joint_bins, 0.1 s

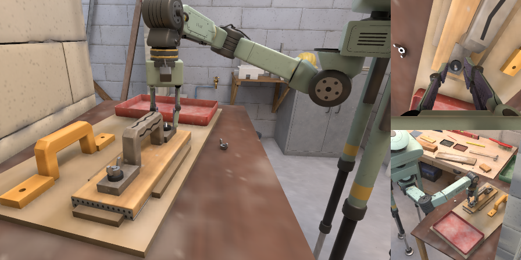R joints 6 107 -79 96 -72 98 -33, 587 354 968, 0 0 -100, 81 59 0, 35. Torso joints 618. Base. Camera 266 811 1169, 42 -82 -38, -88 -47 2

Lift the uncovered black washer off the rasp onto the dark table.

128 128 128 128 128 128 128 75 128 128 128 128
